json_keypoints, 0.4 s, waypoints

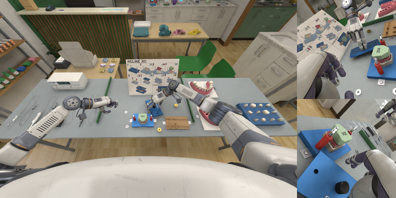R 534 -47 46, 2 24 -97, -41 89 21, 96, tips 15 -10 124, 24 104 125, 6 103 125, -10 40 66, -21 39 59. L 442 229 148, 2 -32 -95, -59 76 -27, 17, tips 17 -24 107, 17 -69 108, 6 -43 74, -10 -40 66, -21 -39 60. Base. Head 0 54. Camera 122 0 713, 58 0 -81, 0 -100 0
{"right": {"points": [531.2, -76.2, 162.3, 558.1, -98.7, 33.7, 510.1, 4.0, 57.9], "thumb": [15.2, -9.7, 123.8], "index": [23.7, 103.8, 125.0], "middle": [5.8, 103.4, 124.9], "ring": [-10.3, 39.9, 66.3], "little": [-21.1, 39.3, 59.1]}, "left": {"points": [439.8, 267.4, 261.6, 430.7, 243.1, 142.9, 452.7, 214.6, 153.0], "thumb": [17.1, -24.0, 106.7], "index": [17.1, -69.4, 108.0], "middle": [6.1, -43.3, 74.5], "ring": [-9.9, -40.3, 66.4], "little": [-20.9, -39.0, 59.8]}, "base": [0.0, 0.0, 0.000], "head": [0.002, 0.949]}

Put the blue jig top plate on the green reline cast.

{"right": {"points": [546.2, -68.3, 140.9, 557.1, -92.1, 12.8, 516.4, 1.1, 34.2], "thumb": [15.3, -4.2, 124.6], "index": [23.6, 96.1, 125.9], "middle": [6.8, 94.5, 125.6], "ring": [-10.4, 39.9, 66.4], "little": [-21.1, 39.3, 59.0]}, "left": {"points": [440.0, 267.9, 261.4, 430.8, 243.6, 142.7, 453.0, 214.8, 152.9], "thumb": [17.3, -23.3, 106.2], "index": [17.0, -69.7, 108.2], "middle": [6.1, -43.5, 74.2], "ring": [-10.7, -40.2, 66.2], "little": [-21.0, -38.9, 59.8]}, "base": [0.0, -0.1, 0.000], "head": [0.003, 0.948]}
